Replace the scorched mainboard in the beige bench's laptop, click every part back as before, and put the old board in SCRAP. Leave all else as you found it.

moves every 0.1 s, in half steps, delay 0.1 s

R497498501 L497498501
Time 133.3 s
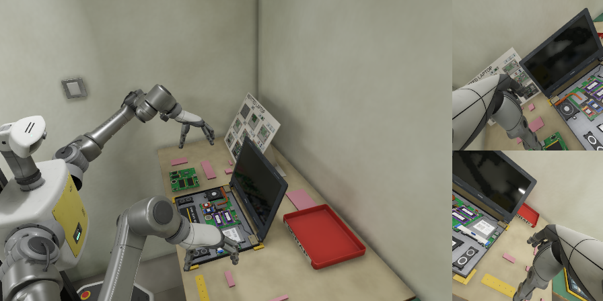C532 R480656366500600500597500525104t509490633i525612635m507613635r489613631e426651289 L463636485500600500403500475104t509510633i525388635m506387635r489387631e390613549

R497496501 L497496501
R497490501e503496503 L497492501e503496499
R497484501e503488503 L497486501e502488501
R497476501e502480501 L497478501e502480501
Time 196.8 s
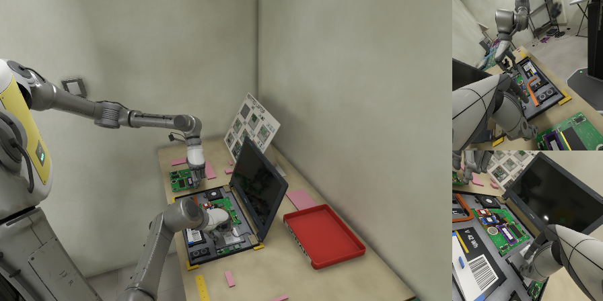C532 R484683410507600506576491565005t516536634i517566636m507547580r489543571e441635305 L460675470494600498471500596036t513485634i516414635m506453580r489457571e374612507

L556500398501498494500i500498500
L555500400501496494500e554514454
L553500399501496494500
Rt499495502 L554500402501498494500
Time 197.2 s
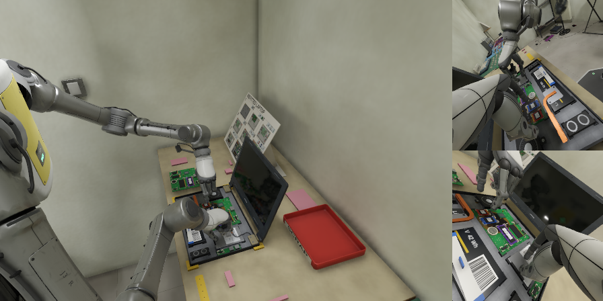C532 R484683410507600506576491565005t516536634i517566636m507547580r489543571e441635305 L471675451496600499469500595037t512486634i516413635m507453580r489457571e383615500

L549508408501498494500
L540518422501498494500
L526530453
Rt499494501 L511536481
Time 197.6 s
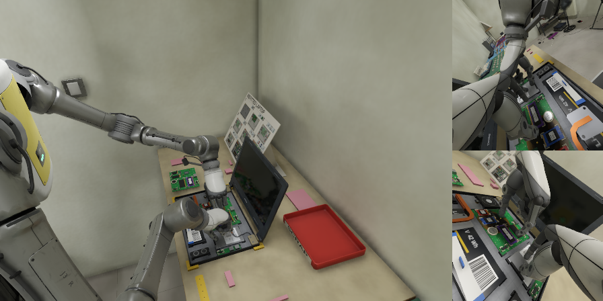C532 R484683410507600506576491565004t516536635i517566636m507547580r489543571e441636305 L481677433500600499468501595037t513486634i516412635m507453580r489457571e393617488

L502526496
hold
hold
Rt499494501
L499500502
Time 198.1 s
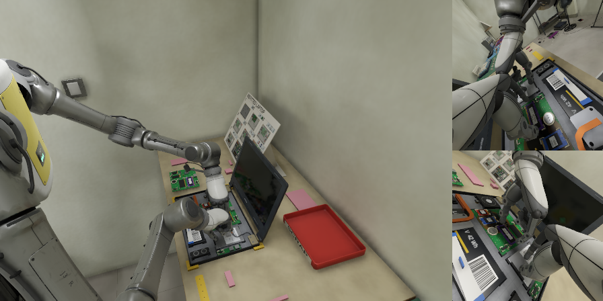C532 R484683410507600506576491565004t516536634i517566636m507547580r489543571e441635305 L481682432501600499468501595037t513486634i516412635m507453580r489457571e395619484

L499506502
L499512502
L499514502
L499514502500498500500
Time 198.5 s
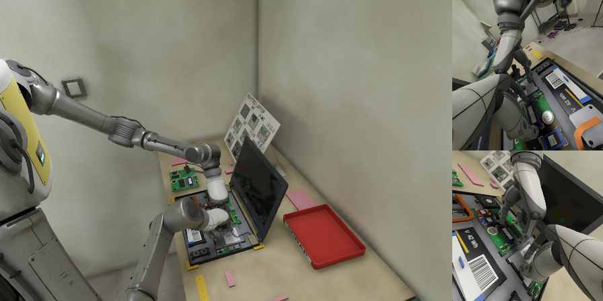C532 R484684410507600506576491565005t516536634i517566636m507547580r489543571e441636305 L482683432501600499468501595037t513486634i516412635m507453580r489457571e394619484

hold
hold
Lt500498499i500504500
Lt500493499i501508500m500500498r500499498
Lt500493499i501509499m500500497r500500497
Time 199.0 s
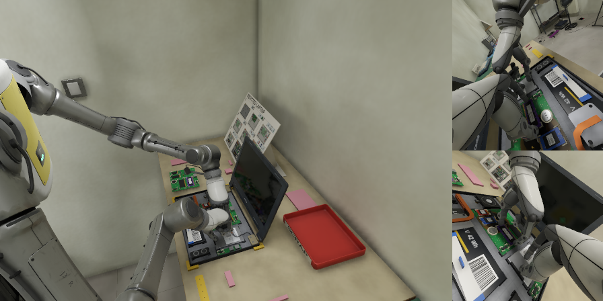C532 R484684410507600506576491565005t516536634i517566636m507547580r489543571e441636305 L482685433501600499467501594035t513485634i516414635m507453580r489456571e394620484

Lt500492499i501509499m500500497r500500497
Lt500491499i500510499m500500497r500500498
Rt499494502 Lt500491499i501510499r500499498
Lt500490499i501512499
Lt500489499i501513498
Lt500488499i501514498
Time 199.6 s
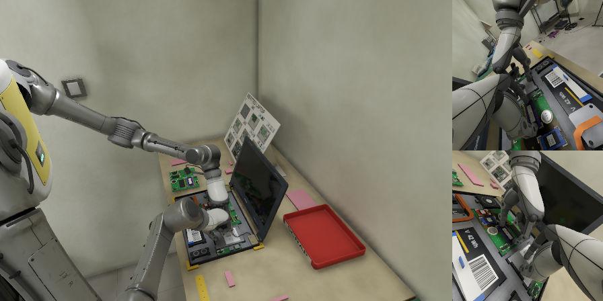C532 R484683410507600506576491565004t516536634i517566636m507547580r489543571e441636305 L482684432501600499467501594030t513481634i516417635m507453575r489456567e394620484

Lt500487498i501515497m500500499
Lt501486497i502516497r500500499
Lt501485497i502517497
Lt501483497i502518497
Lt501482497i502520496
Lt501481497i502521496m500500499r500500499
Lt501480496i502522495
Lt501479496i502523495
Lt501478495i502524494
Lt501476495i502525494m500499499
Lt502475494i503526493
Lt502474494i503527493r500499499
Rt499493502 Lt502473494i503529493m500500499
Lt502472493i503530492
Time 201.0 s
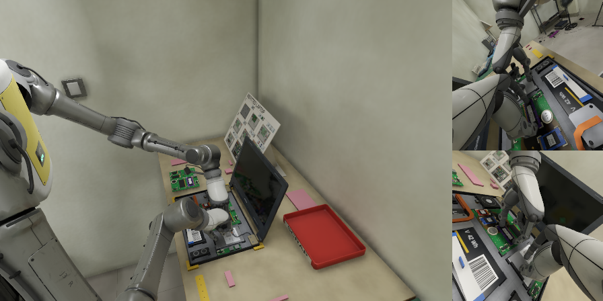C532 R484683410507600506576491565004t516536635i517566636m507547580r489543571e441636305 L482684432501600499467501594030t513481634i516417635m507452572r489455564e394620484

Lt502471493i503531492r500500499
Rt499493501 Lt503470492i504532491m500500499
Lt503468491i504533490
Lt503467491i504534490
Rt499493501 Lt503466490i504535489
Lt503465490i504536489m500500499r500500499
Lt503464489i504537488
Rt499493502 Lt503463488i504538487
Lt504462488i505539487
Lt504461487i506540486m500500499r500499499
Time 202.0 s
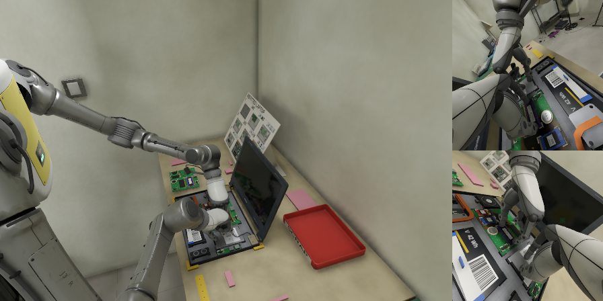C532 R484684410507600506576491565005t516536634i517566636m507547580r489543571e440636305 L482684432501600499467501594030t513481634i516417635m507452570r489455563e394620484

Lt504460487
Lt504460486i499542484
Rt499494502 Lt504459486
Lt504458485i494541483m500499499
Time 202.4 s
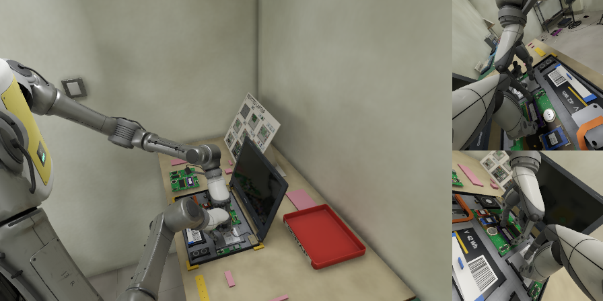C532 R484683410507600506576491565006t516535634i517566636m507547580r489543571e441636305 L483684433501600499464501593027t514480634i528420636m507452569r489454562e394620484

Rt499494502 L496504500t504457484i502538483
Lt505456483i505538483r500500499
Rt499494501 Lt504464484i500501501
Lt503465485i499494506
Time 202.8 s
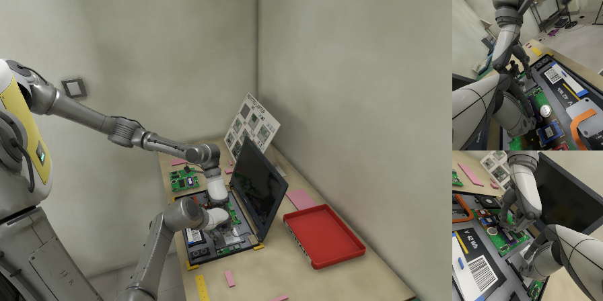C532 R484683411507600506575491565006t516534635i517566636m507547580r489543571e441635305 L481685435501600500466500594000t515470632i522460619m507451569r489454561e394619484

Lt503465485i499495505m500500499
Rt499496501 Lt503465486i500501500
Lt503465487
R500500496500500500500 L500498496500500500500t503465487
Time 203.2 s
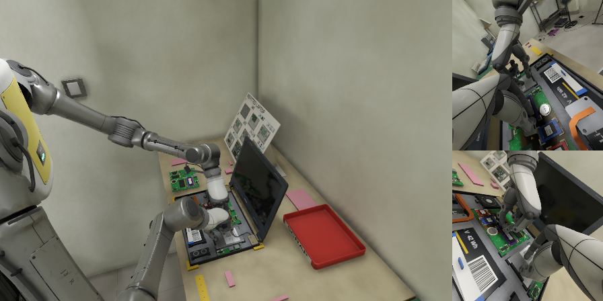C532 R484683411507600506575491565006t516534635i517566636m507547580r489543571e441635305 L481685436501600501466499594002t515471631i521455624m507451568r489454561e394619485

Lt503465487
R501500498 Lt502469487i500500499
Rt500501500 Lt502471488
Lt502471488
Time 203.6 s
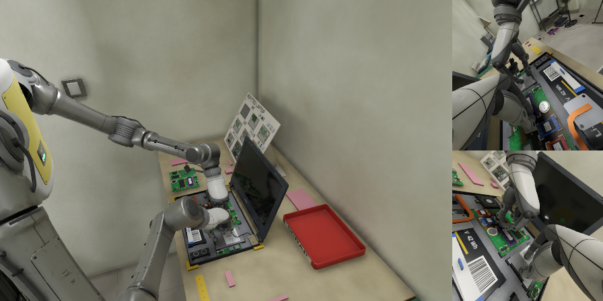C532 R484683410507600505575491565008t515532635i517566636m507547580r489543571e441635305 L481685437500600502466498594000t516466631i521455624m507451568r489454561e393619485

Rt501502499 Lt502471488
Rt501503499 Lt501471488
Lt501471488
L501496483t501471488
Rt500502500 L502496481t501471488
L501496478t501471488
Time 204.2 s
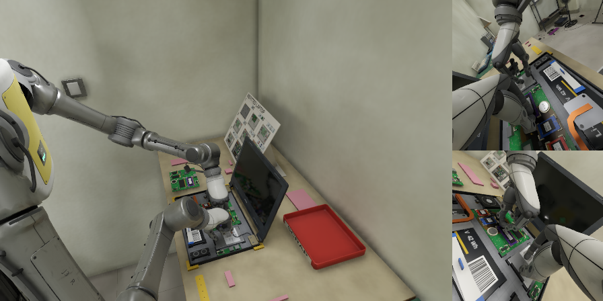C532 R484683410507600505575491565005t516535634i517566636m507547580r489543571e441635305 L481685437500600502466498594000t516466631i521455624m507451568r489454561e393619485

L501494478496502498500t502470489
Rt500500499 L501494478t502470488
R500500496 L502494477t502469488i500501500
Lt502469488
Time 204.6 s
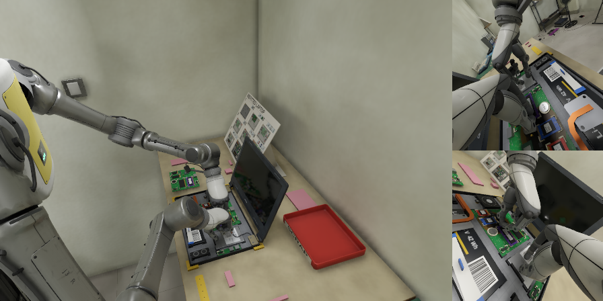C532 R484683411507600505575491565004t516536634i517566636m507547580r489543571e441635305 L481685436500600501466499594000t516468631i521456623m507451568r489454561e393619485

Rt500499501 L503494475496502500500t502469488
L501494474t502468488
L501494474t502468487
L502494472496502498500t502467487
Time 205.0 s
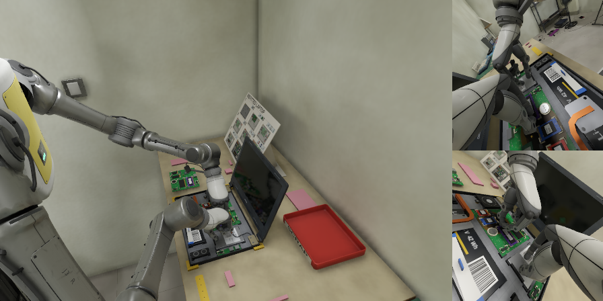C532 R484683411507600505575491565005t516536634i517566636m507547580r489543571e441635305 L481685436500600501466499594000t516469632i521456623m507451568r489454561e394619485

L502494472t502467487
L502492472t502466487
L503492470t502466487
L501492470t503465486
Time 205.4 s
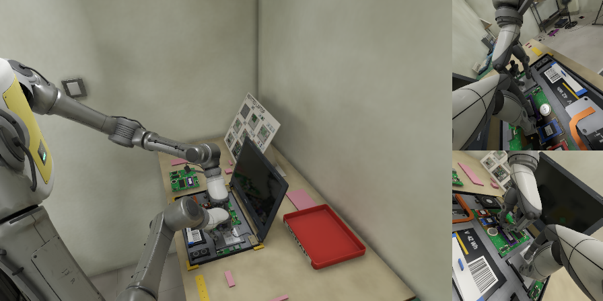C532 R484683411507600505575491565005t516536635i517566636m507547580r489543571e441635305 L481685435500600500466500594001t515471632i521456623m507451568r489454561e394619485

Rt500499500 L501492470496504500500t503464486
L501492470t503463486
Lt503463486
L501492470495502497500t503462485
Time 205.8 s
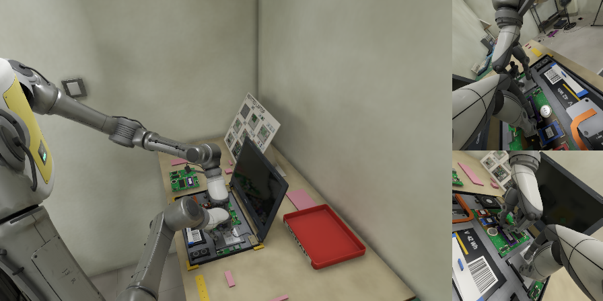C532 R484683411507600505575491565005t516535634i517566636m507547580r489543571e441635305 L482684435500600500467500594004t515474633i521456623m507451568r489454561e394619484

L502490472t503462485
Rt500499500 L502490472t503461485
Lt503461485
L502488472t503461485
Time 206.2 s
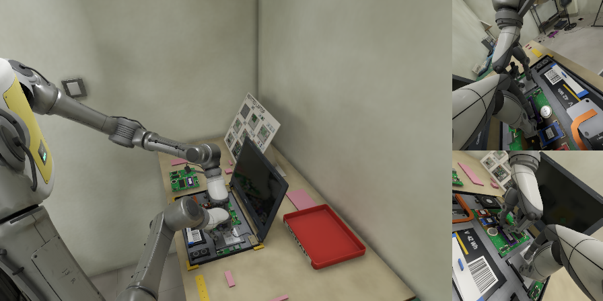C532 R484683411507600505575491565005t516535634i517566636m507547580r489543571e441635305 L482684434500600499467501594005t515475633i521456623m507451568r489454561e394620484

Lt503460485
L501488474t503461485
Lt503461485
L501492474t503461485
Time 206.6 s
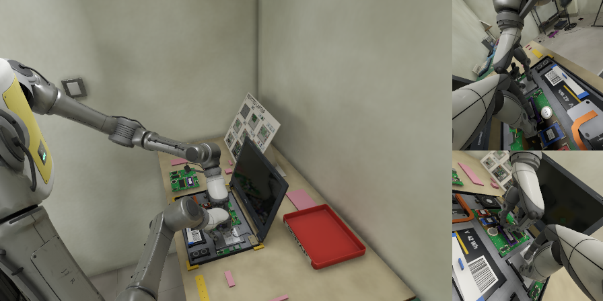C532 R484683411507600505575491565005t516535634i517566636m507547580r489543571e441635305 L482683434501600499467501594005t515475633i521456623m507451568r489454561e394619484

L501492474t503461485
L501490474t503461485
Lt503461485
L501490474t503461485
